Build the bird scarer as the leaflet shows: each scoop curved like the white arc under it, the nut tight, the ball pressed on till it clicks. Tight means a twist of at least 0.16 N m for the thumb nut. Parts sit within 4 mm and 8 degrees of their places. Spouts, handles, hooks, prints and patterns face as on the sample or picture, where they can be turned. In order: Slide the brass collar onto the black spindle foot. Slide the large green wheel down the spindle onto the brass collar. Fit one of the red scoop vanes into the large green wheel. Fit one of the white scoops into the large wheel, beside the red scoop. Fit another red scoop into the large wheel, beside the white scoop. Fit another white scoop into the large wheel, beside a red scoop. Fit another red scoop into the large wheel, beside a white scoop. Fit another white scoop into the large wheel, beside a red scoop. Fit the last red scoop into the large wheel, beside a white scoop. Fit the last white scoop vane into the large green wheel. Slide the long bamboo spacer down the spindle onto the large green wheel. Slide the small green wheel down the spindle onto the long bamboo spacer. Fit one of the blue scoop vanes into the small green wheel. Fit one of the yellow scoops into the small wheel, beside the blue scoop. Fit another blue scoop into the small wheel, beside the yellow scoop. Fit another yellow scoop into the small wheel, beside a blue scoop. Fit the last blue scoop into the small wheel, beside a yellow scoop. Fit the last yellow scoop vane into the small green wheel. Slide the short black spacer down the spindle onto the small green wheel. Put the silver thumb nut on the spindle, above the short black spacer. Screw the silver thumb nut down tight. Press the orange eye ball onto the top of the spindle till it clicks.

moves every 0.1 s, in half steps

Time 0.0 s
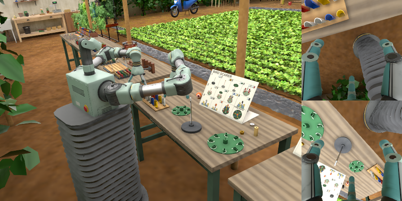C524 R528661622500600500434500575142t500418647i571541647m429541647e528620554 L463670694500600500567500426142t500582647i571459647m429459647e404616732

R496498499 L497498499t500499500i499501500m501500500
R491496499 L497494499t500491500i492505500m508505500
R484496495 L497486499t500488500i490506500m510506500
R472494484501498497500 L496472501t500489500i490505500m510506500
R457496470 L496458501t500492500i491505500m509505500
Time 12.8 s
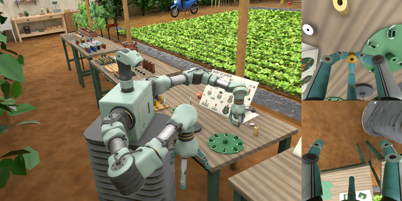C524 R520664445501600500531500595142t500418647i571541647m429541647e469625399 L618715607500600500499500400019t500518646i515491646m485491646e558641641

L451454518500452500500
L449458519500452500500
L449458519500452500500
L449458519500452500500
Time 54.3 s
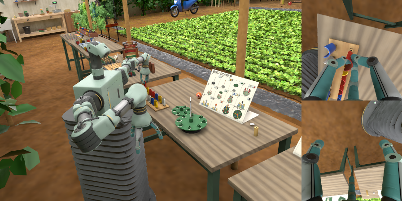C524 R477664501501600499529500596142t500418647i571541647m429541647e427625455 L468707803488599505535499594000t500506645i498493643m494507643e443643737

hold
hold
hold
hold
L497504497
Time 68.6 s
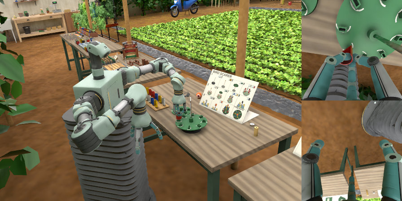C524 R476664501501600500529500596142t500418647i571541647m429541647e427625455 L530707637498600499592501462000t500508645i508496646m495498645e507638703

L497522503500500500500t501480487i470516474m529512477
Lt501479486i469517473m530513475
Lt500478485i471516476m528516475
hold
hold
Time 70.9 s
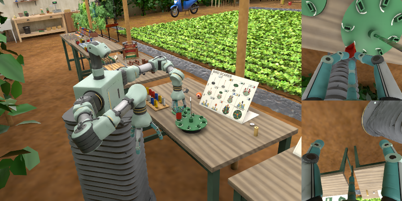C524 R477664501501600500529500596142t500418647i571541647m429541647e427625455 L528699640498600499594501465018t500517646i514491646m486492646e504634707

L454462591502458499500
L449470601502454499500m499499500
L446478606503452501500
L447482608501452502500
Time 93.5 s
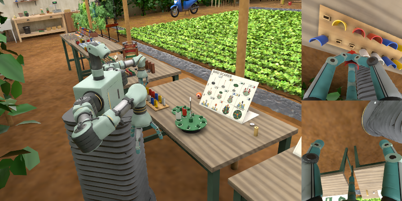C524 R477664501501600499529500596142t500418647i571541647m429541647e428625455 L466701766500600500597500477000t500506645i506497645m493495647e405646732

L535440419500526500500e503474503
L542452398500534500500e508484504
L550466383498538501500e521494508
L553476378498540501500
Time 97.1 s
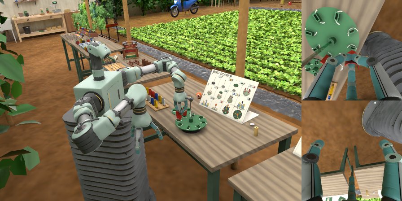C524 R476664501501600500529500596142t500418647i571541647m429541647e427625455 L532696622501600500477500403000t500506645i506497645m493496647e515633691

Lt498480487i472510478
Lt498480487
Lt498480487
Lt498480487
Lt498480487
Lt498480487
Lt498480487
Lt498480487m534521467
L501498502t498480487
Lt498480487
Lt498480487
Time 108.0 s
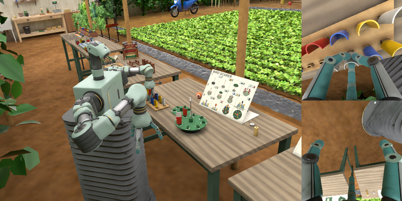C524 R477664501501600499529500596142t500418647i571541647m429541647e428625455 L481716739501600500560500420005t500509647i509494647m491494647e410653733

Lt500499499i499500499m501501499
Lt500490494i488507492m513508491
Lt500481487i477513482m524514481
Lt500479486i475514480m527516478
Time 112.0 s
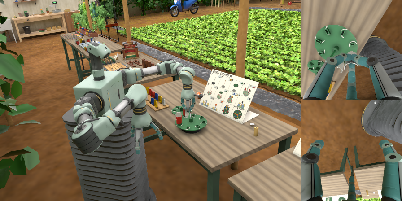C524 R477664501501600500529500596142t500418647i571541647m429541647e427625455 L543689612500600501485501401000t500506645i506497645m492496646e521636679

L503546491t499483489i479512483m524518479
L499524498t499485491i481511486m522516482
Lt499485491
Lt499484490
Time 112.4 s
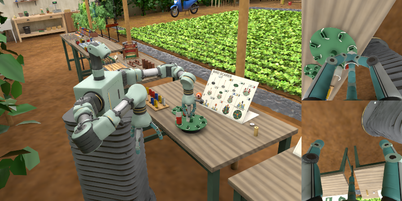C524 R476664501501600500529500596142t500418647i571541647m429541647e427625455 L543696611500600500485500401000t500506646i506497645m492496646e521640677

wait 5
L499498503
L499498504
hold
hold
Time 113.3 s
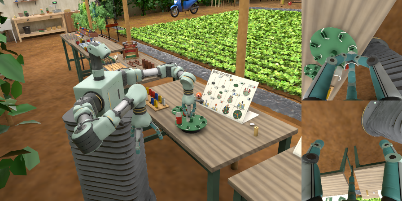C524 R477664501501600500529500596142t500418647i571541647m429541647e427625455 L544696611500600500485500401000t500506646i506497645m492496646e521640678

hold
L494508500500506500500
L489518499502510499500
L487534498504514499500
L489542497504512499500
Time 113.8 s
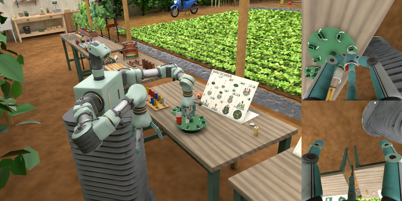C524 R476664501501600500529500596142t500418647i571541647m429541647e427625455 L542699611501600502480502402000t500506646i506497645m492496646e521641677

L493542498504508499500t499484490
L496538499t499484490
L496532501t499484490m522515482
L499530503t499484490
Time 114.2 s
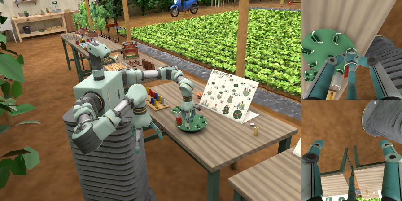C524 R476664501501600500529500596142t500418647i571541647m429541647e427625455 L542706610501600503477503403000t500507646i506497645m492496646e521645676

L499528503t499483489i480511484m523516480
L499530504t499480487i477513481m526517478e497526499
Lt499478485i474514478m528518475e497524499
L497516505t499477484i473514477m529519474
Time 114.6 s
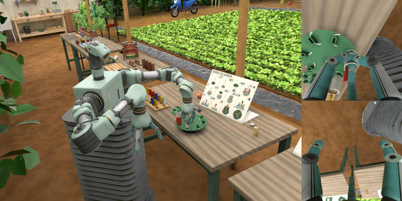C524 R476664501501600500529500596142t500418647i571541647m429541647e427625455 L542708610502600502477503403000t500506645i506498644m493496645e521647676

Lt499477484
Lt499477484
Lt499477485
L498512507t499478485i475511479
L498506507t499478485
L498500507t499478485
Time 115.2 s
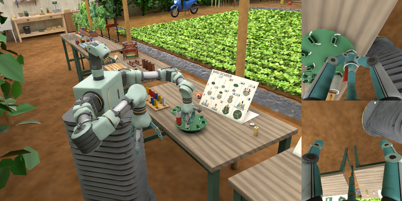C524 R476664501501600500529500596142t500418647i571541647m429541647e427625455 L542708610501600503477503403000t500506645i504501643m493495645e521648676

L500494506t499478485
L499488504t499483490i480509485m523515482
Lt500494497i493503496m508506495
Lt500501500i500499500m499500500
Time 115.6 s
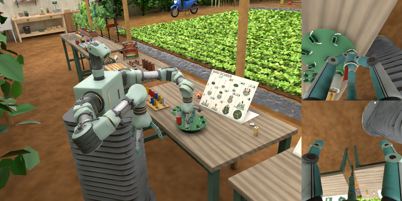C524 R477664501501600500529500596142t500418647i571541647m429541647e427625455 L542707610501600503478503403000t500506645i505501643m493495645e521647676

Lt500502500i502498500m499499500
L499496503t500503499i503498500m498499499
Lt500504499i504497500m498499499
hold
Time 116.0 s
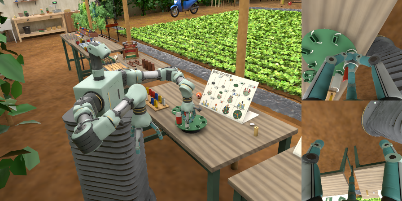C524 R477664501501600500529500596142t500418647i571541647m429541647e427625455 L542707610501600503477503403004t500510645i508499643m490493645e521647676

Lt500502500m498499500
L498496501t500503501i503497502m498499501
L498486501t500503501i503496502
L497474503t500503501i504495502m498499501
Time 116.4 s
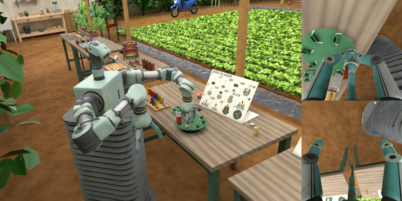C524 R477664501501600500529500596142t500418647i571541647m429541647e427625455 L542706610501600503478503403011t500514645i511495645m488492646e521646676

L494454506t500502501i503496502
L488438514t500504501i504496502m497499501
L474432530500498500500
L461438547500492500500
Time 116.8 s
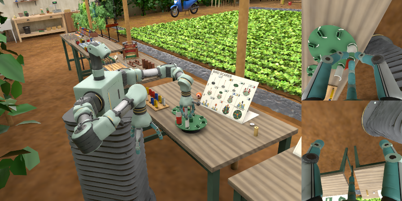C524 R477664501501600500529500596142t500418647i571541647m429541647e427625455 L540697613501600503478503403019t500518647i515491647m485491647e521641679

L440452568500488500500
L427468585498484501500
L417482599498482501500
L415494606498480501500
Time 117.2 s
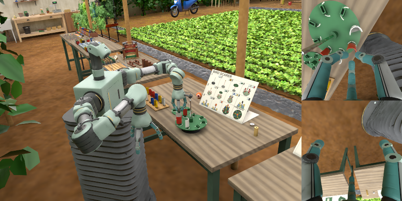C524 R476664501501600500529500596142t500418647i571541647m429541647e427625455 L528691627502600502487502401020t500518647i515491647m485491647e514638692

L419502613501480502500
L425506617501480502500
L435506622501480502500
L440506625500480500500
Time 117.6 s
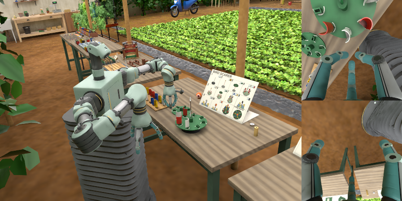C524 R477664501501600500529500596142t500418647i571541647m429541647e427625455 L516693647501600502499502400020t500518647i515491647m485491647e499639711

L447506627500480500500
L449506628500480500500
L454506629498480501500
L456504630500480500500
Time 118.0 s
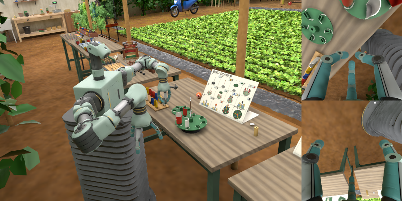C524 R477664501501600500529500596142t500418647i571541647m429541647e427625455 L507694669501600501511501401020t500518647i515491647m485491647e476637728

L459506631500480500500
L461504631500480500500
L461506633500480500500
L463506632500480500500e370484520
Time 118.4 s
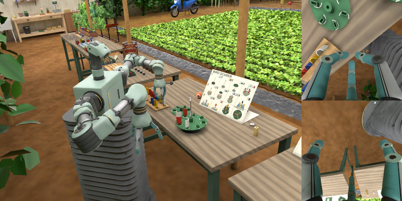C524 R477664501501600500529500596142t500418647i571541647m429541647e427625455 L501695691501600501522500403020t500518647i515491647m485491647e450634736

L466506633500480500500e385486508
L468506633500482500500e398486502
L468506633500482500500e409484498
L468504635500480500500e423490496
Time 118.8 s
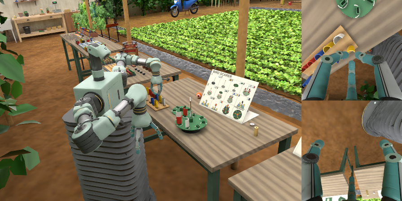C524 R477664501500600500529500596142t500418647i571541647m429541647e428626455 L495697714500600500533500406020t500518647i515491647m485491647e431631737

L468504635500480500500e441488494
L468506635500480500500e454494494
L470506634502480499500e465496495
L472504633502480499500e478498497
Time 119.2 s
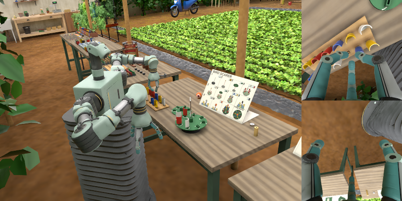C524 R477664501501600499529500596142t500418647i571541647m429541647e428625455 L490698736500600500544500410020t500518647i515491647m485491647e421630736

L472504633502480499500e491498499
L474506633500480500500e504498501
L473510631500480500500e513500502
L475516624500482500500e525508505
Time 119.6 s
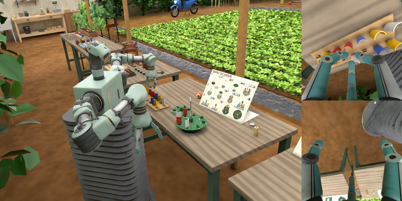C524 R477664501501600499529500596142t500418647i571541647m429541647e428625455 L486700759500600499554499416020t500518647i515491647m485491647e420629736

L478526606503484501500e529512505
L484534581502488499500e527522506
L489536550
L494530525
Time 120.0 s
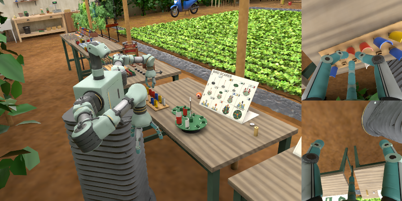C524 R477664501501600499529500596142t500418647i571541647m429541647e428625455 L484706772500600499560499420020t500518647i515491647m485491647e424632737

L496518508
hold
hold
L497498499
hold
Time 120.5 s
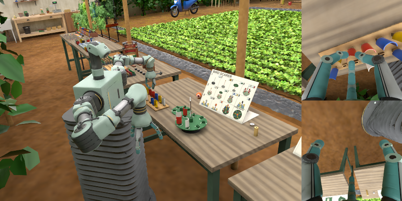C524 R477664501501600499529500596142t500418647i571541647m429541647e428625455 L484708773500600500560500420020t500518647i515491647m485491647e425634737

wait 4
L497496497
hold
L497496497
hold
hold
L495504497
L492514496
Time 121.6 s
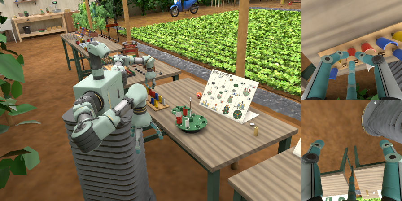C524 R477664501501600499529500596142t500418647i571541647m429541647e428625455 L483708773500600500560500420020t500518647i515491647m485491647e425634737

L492528496
L495536497501502502500t500496500i496502500m504502500
L497536499t500495500i495503500m505503500
L498528501t500495500
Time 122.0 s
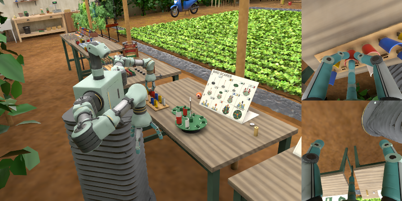C524 R477664501501600499529500596142t500418647i571541647m429541647e428625455 L483714773499600500559500419012t500514647i512493647m488493647e425636737

L497516499t500495500i495503500m505503500
Lt500495500i495503500m505503500
Lt500495500i495503500m505503500
Lt500495500i499501499m501501499
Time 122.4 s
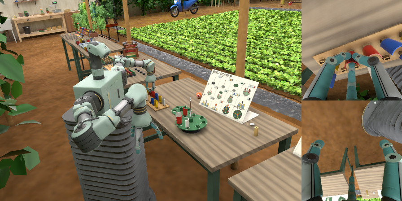C524 R477664501501600499529500596142t500418647i571541647m429541647e428625455 L483716772499600500559500419004t500510647i509495648m492495648e426636737

Lt500491495i487507492m513507492
Lt500482488i476513481m524514481
Lt500480486i472515478m528518476
Lt500485490i478510484m523515481
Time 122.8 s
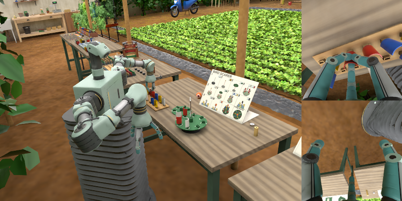C524 R477664501501600499529500596142t500418647i571541647m429541647e428625455 L483716772499600500559500419000t500507645i506498645m493495646e426636737

Li479509485m523515482
L497494499
L497486499
L497474499
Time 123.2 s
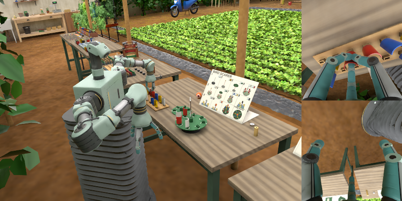C524 R477664501501600499529500596142t500418647i571541647m429541647e428625455 L483715772499600500559500419000t500507645i506498645m493495646e426636737

L498456501e491486497
L497440499e489482497
L498426492i478508486m523516482
L500416481
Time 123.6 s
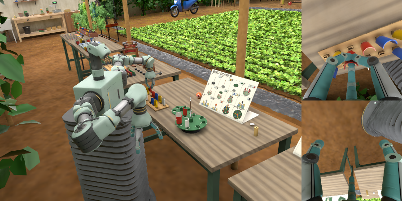C524 R477664501501600499529500596142t500418647i571541647m429541647e428625455 L483706772499600500559500419000t500507645i506498645m493495646e424633737

L504416461
L507418437
L509428411i481501488m524516480e472468492
L512436389i481500489m524517480e475480494
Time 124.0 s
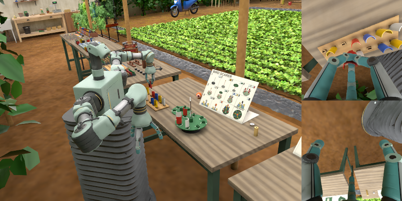C524 R477664501501600499529500596142t500418647i571541647m429541647e428625455 L484693761499600500559501419000t500506645i504502644m493495646e420626736

L513450374t500484489i478508483m525518478
L515458367499500498500t500482488i476510480m527520475
L517466364t500479486i473511477m530521472
L518468363t500479485i473510477m529521473e511502503
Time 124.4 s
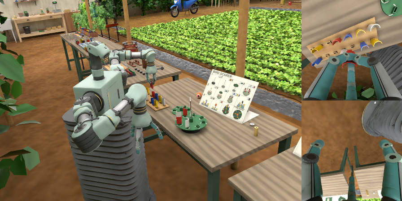C524 R477664501501600499529500596142t500418647i571541647m429541647e428625455 L487686739500600501559501419000t500506645i505504644m495495646e417624735

L519470365m527521473e527508506
L521470365498502501500m525522474e543512509
L521470365e558514510
L523470364t500481487i474506481m521522478
